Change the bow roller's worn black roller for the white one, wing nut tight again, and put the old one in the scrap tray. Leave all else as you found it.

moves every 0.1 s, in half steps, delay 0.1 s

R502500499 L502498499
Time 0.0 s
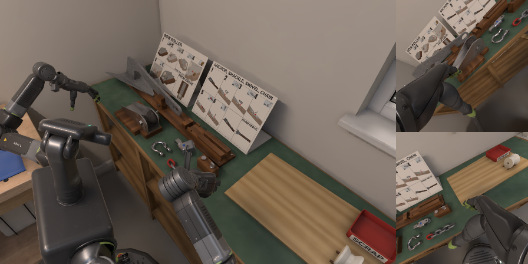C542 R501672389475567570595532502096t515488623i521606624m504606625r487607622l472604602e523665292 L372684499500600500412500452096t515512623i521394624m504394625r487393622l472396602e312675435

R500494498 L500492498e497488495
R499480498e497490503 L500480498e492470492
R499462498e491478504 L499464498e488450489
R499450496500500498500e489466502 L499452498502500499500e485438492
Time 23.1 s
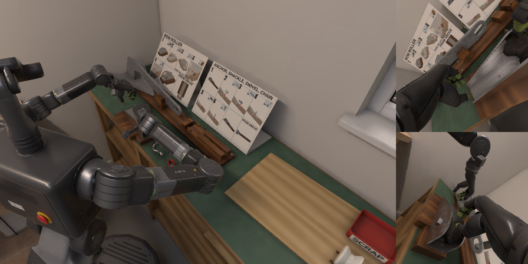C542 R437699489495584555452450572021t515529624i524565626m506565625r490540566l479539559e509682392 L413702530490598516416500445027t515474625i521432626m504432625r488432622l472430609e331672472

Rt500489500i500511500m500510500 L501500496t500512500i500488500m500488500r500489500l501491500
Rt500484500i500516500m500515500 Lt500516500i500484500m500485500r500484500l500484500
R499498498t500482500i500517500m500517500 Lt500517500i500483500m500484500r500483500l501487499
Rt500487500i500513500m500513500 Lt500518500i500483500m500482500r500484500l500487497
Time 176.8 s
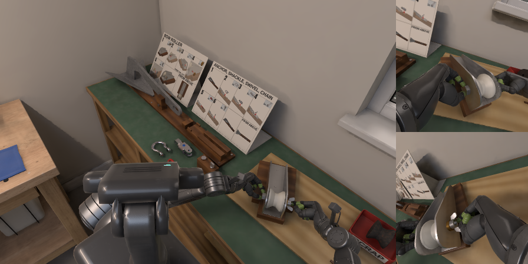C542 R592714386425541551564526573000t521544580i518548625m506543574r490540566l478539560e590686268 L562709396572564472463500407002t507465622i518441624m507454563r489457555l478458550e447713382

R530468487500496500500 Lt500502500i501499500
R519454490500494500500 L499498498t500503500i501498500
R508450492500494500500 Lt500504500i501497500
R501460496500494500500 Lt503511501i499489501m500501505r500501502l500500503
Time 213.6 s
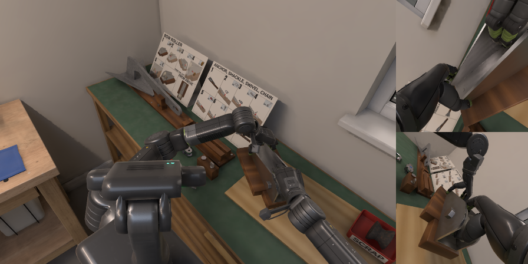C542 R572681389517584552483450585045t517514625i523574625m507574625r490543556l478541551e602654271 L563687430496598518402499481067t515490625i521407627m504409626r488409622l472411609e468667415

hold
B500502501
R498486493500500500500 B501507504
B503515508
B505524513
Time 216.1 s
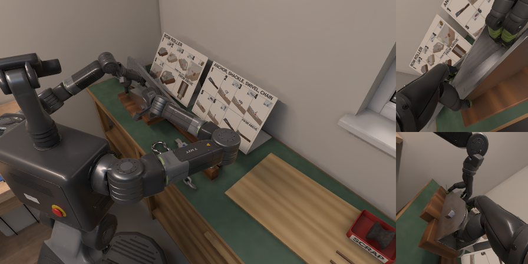C542 R444681500493584554449451570045t517514625i523574625m507574625r490543556l478541551e521654405 L419687534489598515419500442067t515490625i521407627m504409626r488409622l472411609e340667480

B502511506
hold
hold
hold
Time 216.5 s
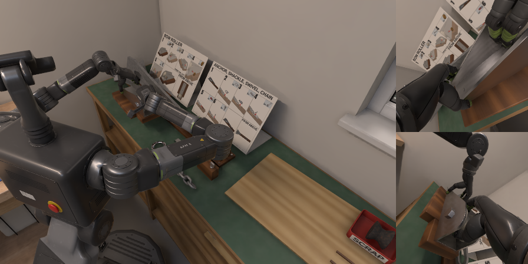C542 R441681502493584554448450570045t517514625i523574625m507574625r490543556l478541551e519654408 L416687535489598515419499441067t515490625i521407627m504409626r488409622l472411609e336667481

hold
hold
R497492495 L497492497500500500500
R499498494 L499498496
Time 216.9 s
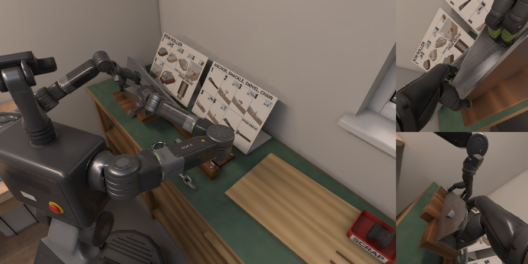C542 R441681502493584554448450570045t517514625i523574625m507574625r490543556l478541551e518654408 L416687535488598514419499441067t515490625i521407627m504409626r488409622l472411609e336667481

R501506496 L499506496
R500514498500498500500 L497514497502498499500
R498522500 L494522499502496499500
R496528499500496500500 L494528499502496500500
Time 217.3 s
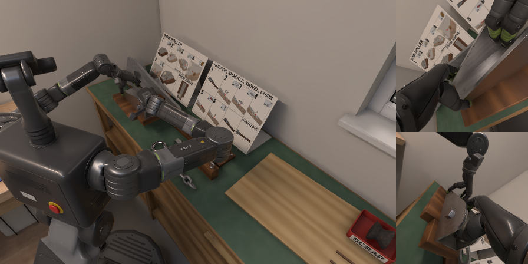C542 R441686503492584554448451569045t516514625i523574625m507574625r490543556l478541551e518657408 L415692536488598514420499440067t515490625i521407627m504409626r487409622l472411609e335669480

R496532501 L494532501500496500500
R498534501502496500500 L492536500502496500500
R496536501 L492538500502496499500
R498536501500498500500 L494536499502496499500
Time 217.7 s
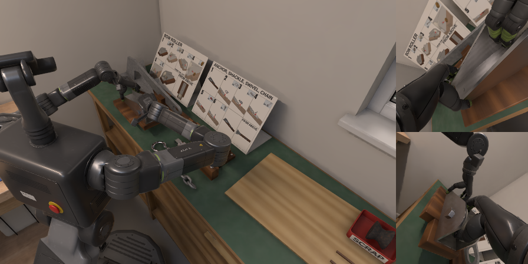C542 R440696504491584554446450568045t517514625i523574625m507574625r490543556l478541551e516664408 L414702537488598514421499438067t515490625i521407627m504409626r487409622l472411609e333674478

R498532501500496500500 L494532501
R498528500 L494530499502496500500
R498524500 L494524499
R498518500500498500500 L496520499
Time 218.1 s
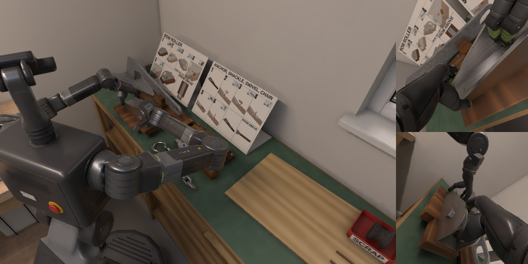C542 R440705506490584554444451567045t517514625i523573625m507574625r490543556l478541551e514669408 L412711537487598514423499436067t515490625i521407627m504409626r487409622l472411609e333678476

R499508498 L496508499502498499500
R499500496 L499500498
L499494496
hold
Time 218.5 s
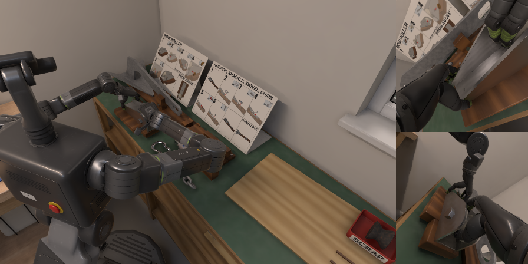C542 R439709506489584553444451566045t517514625i523573625m507574625r490543556l478541551e513671408 L412715538488598514423500436067t515490625i521407627m504409626r487409622l472411609e332679475

hold
hold
R501492494 L501492496
R501498494 L501498496
R501504494 L499504496
